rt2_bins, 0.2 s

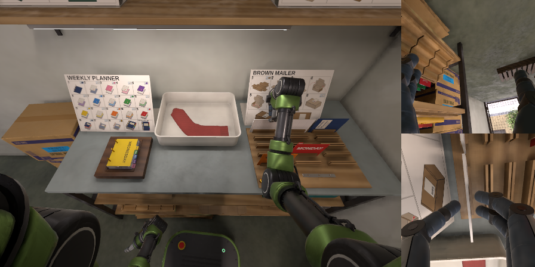R 691 -288 936, 1 -14 -99, -100 -10 1, 19, tips 0 -19 145, 12 17 147, -12 18 147. L 159 365 461, 9 49 -87, -89 44 16, 126, tips 0 75 145, 12 -74 147, -12 -74 147. Base. Head 6 53. Camera 107 7 1522, 60 6 -80, 10 -100 0

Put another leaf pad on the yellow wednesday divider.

0 128 128 117 128 128 126 234 128 128 128 128 127 128 128 128 128 128 128 128 128 128 128 0 128 128 128 128 128 128 128 128 128 128 128 128 128 128
